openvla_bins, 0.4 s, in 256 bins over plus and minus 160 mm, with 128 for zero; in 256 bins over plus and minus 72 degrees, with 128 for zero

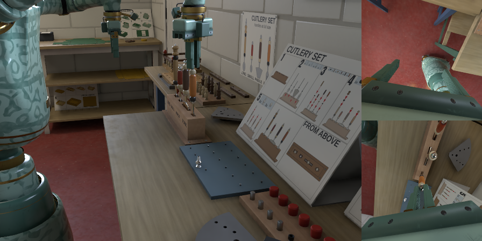R 34 -157 1006, 1 94 34, 70 -25 67, 11. L -258 -268 1422, 1 94 33, 24 32 -92, 110. Base. Camera 402, -1 -94 -33

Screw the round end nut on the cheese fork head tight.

128 128 129 128 140 132 0 128 128 128 128 128 128 255 128 128 128
